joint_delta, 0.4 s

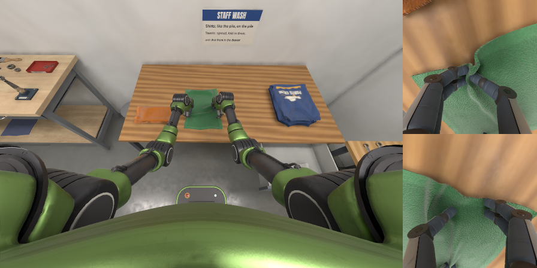R joints -8 29 60 14 -53 157, 690 -112 839, -2 -1 -100, -89 -45 2, 51, tips 0 -35 145, 12 33 147, -12 33 147. L joints -11 27 62 11 -52 162, 681 91 838, -2 2 -100, 90 -43 -2, 1, tips 0 8 143, 12 -10 145, -12 -10 145. Torso joints 678. Base. Head 0 63. Camera 97 0 1663, 45 0 -89, 0 -100 0

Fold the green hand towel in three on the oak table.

R500501495499501500453t500526493i500479496m500480496 L500500500500501500499t500482490i500515493m500515494
